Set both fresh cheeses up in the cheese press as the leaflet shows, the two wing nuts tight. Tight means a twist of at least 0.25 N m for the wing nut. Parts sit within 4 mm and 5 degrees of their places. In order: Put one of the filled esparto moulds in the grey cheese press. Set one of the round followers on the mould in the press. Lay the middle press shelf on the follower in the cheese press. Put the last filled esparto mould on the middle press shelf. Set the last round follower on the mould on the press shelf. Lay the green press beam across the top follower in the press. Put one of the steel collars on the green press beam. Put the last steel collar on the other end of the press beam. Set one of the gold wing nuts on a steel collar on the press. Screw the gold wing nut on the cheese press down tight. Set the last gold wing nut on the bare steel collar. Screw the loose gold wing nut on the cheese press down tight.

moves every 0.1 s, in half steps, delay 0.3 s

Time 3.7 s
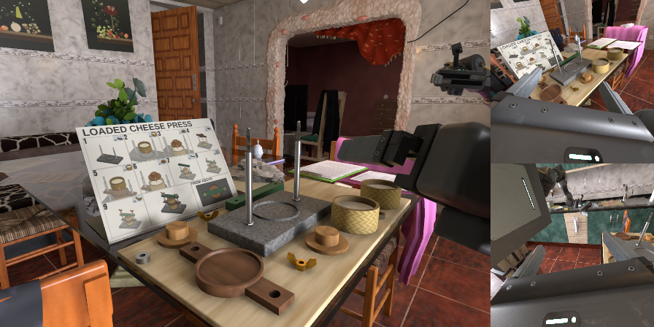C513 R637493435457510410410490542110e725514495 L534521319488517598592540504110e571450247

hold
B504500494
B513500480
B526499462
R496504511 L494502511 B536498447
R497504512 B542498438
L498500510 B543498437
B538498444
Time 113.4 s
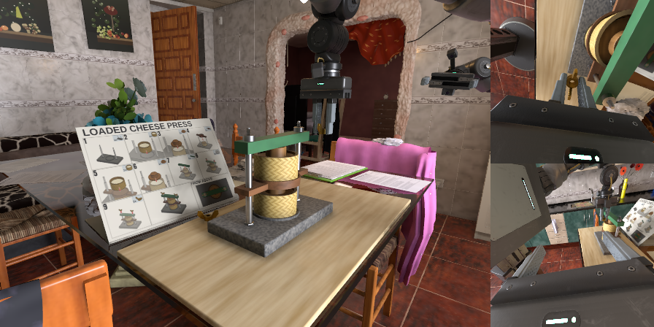C513 R644493466435510425424490565110e745514500 L543521428500600499419500558021e515432380

L493502560501462502500
L495522535501474502500
L497518514502488499500
hold
hold
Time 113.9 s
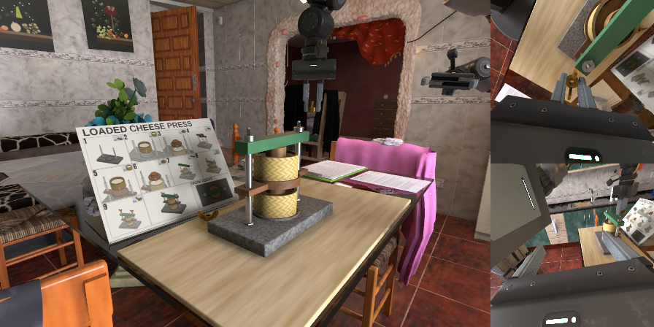C513 R644493466435510425424490565110e745514500 L541513447500600499403500522021e521426393

L502500499500500500500
L500500500
L489502494
L476502484
L470502480
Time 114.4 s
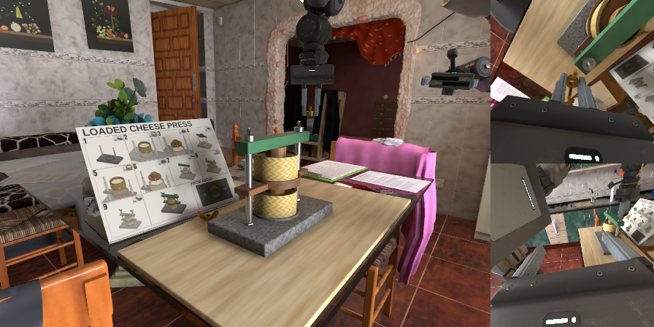C513 R644493466435510425424490565110e745514500 L541515448500600500402500520021e521427393

L472502480
L476502484
L479500487
L485500491
L491500493
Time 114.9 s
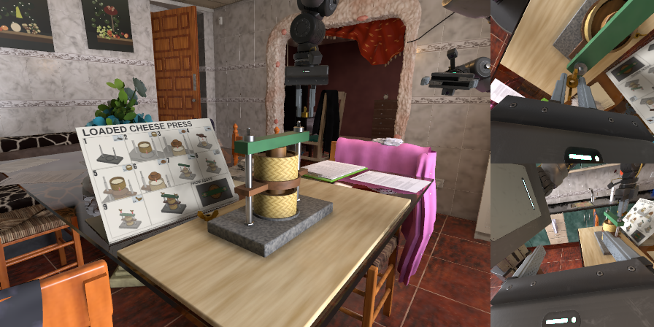C513 R644493466435510425424490565110e745514500 L535516444500600500402500520021e519429388

L494502496
L497504499
L500506500
L500508500
L500510500
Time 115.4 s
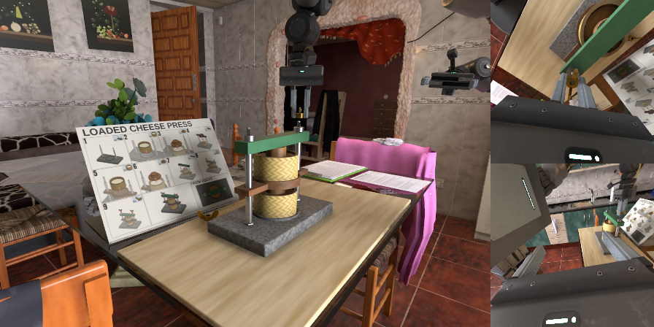C513 R644493466435510425424490565110e745514500 L532516443500600500402500520021e518429386

L501512497
L501512497
L500514500
L500516500
L502512499
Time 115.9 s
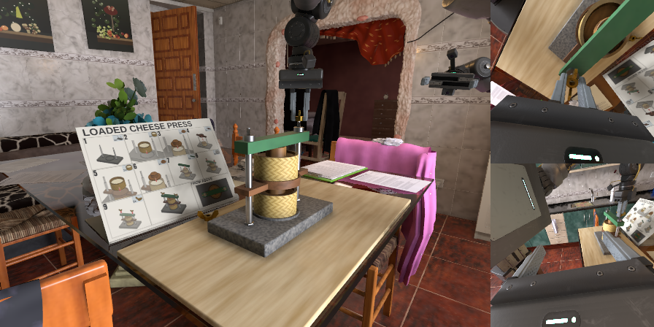C513 R644493466435510425424490565110e745514500 L532518443500600500402500520021e517431386

L502506499
hold
hold
hold
L502502499500546500500e505490502
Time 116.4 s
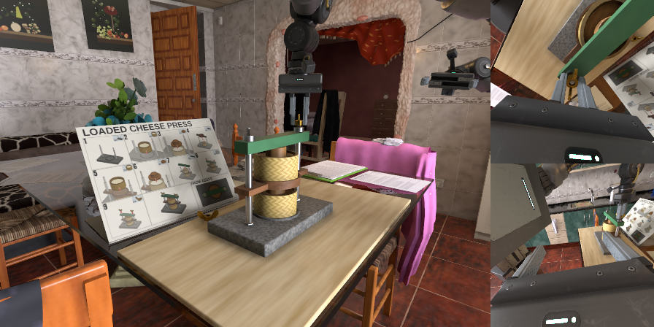C513 R644493466435510425424490565110e745514500 L532521443500600500402500520021e517432387

L502502499500592500500
L502502499498620501500
L504502498498620501500e506488504
L504502498500622500500
L504502498499622498500
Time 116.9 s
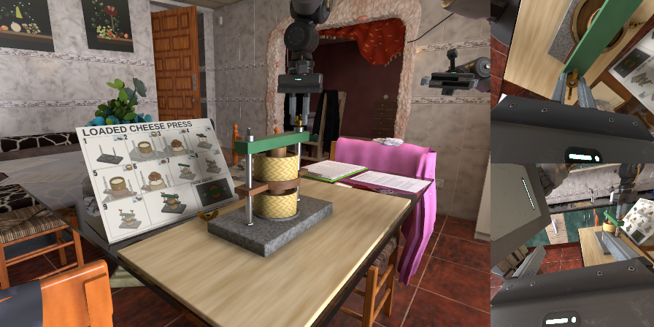C513 R644493466435510425424490565110e745514500 L532521443500600500416500555021e518430387

L504502498499622498500
L503502497500622500500e497506499
L503502497500622500500
L503502497497614499540
L503502497497576499540
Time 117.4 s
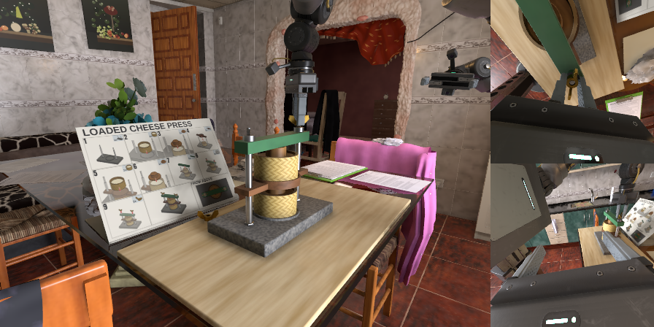C513 R644493466435510425424490565110e745514500 L532521443500600500504500600021e518429387

L503502497500532500540
L502500499500508500537
hold
hold
L499500498
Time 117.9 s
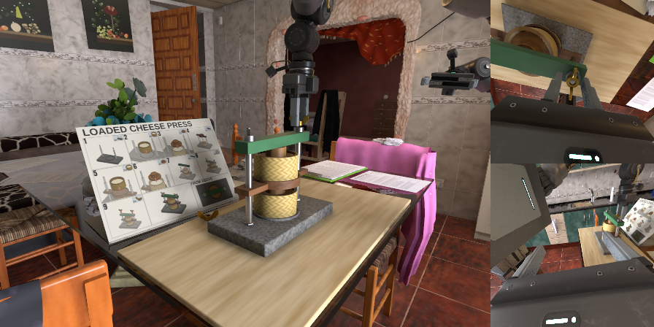C513 R644493466435510425424490565110e745514500 L532521443499600500563500577050e518429387

L491498489
L484494479500498500500
L496496465502490499500
L514498457500482500500
L517500453500478500500e491498465
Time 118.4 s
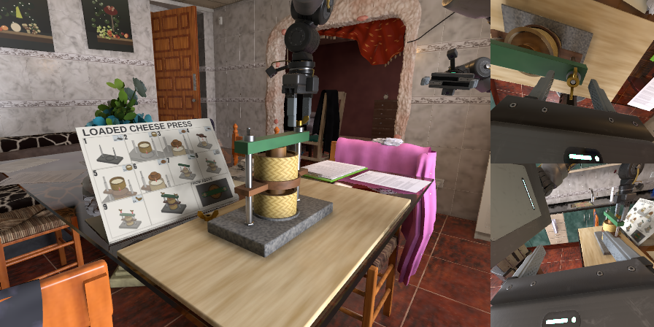C513 R644493466435510425424490565110e745514500 L531521441500600499564501577066e518429385

L507500456500476500500
L489500464500476500500
L473502473500476500500
L462500488500476500500
L458502503500474500500
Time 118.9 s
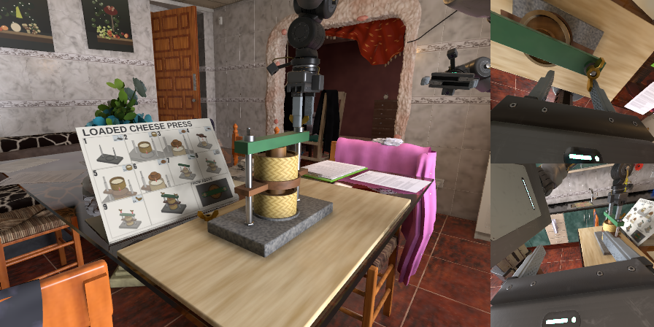C513 R644493466435510425424490565110e745514500 L533520432500600500550500586066e515430376

L462500519498474501500
L472500532498476501500
L491500539500476500500
L510502539500476500500
L529502531501476502500
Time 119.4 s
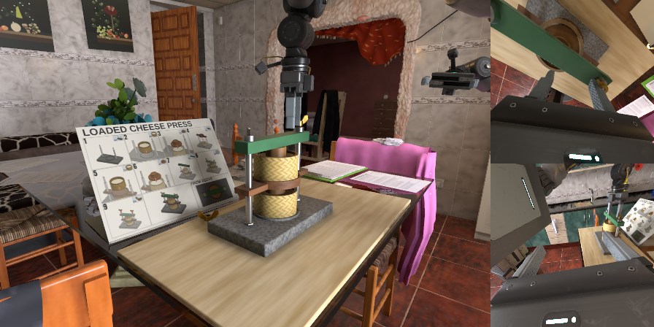C513 R644493466435510425424490565110e745514500 L524520431500600500531500595066e514431375

L543500525501476502500e512490534
L556500513500476500500e510490524
L561500500500476500500e506494515
L556500482500476500500e503496501
L546500469502476499500
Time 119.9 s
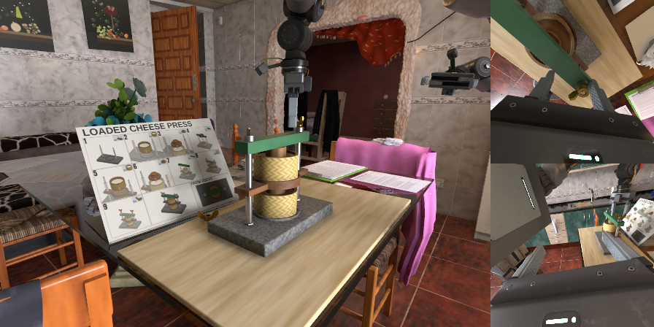C513 R644493466435511425424490565110e745514500 L529521438499600500511500599065e517430383

L525498463501476497500
L507500460499476498500
L486502462499476498500
L472502471500476500500
L462500484500476500500
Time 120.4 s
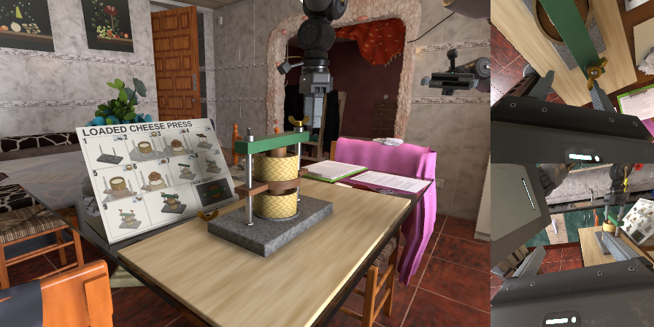C513 R644493466435510425424490565110e745514500 L539521434500600500490500599066e516430380

L457500497498476501500
L462500512498476501500
L473500527500476500500
L491500541501476502500
L507500547501474502500e514488546
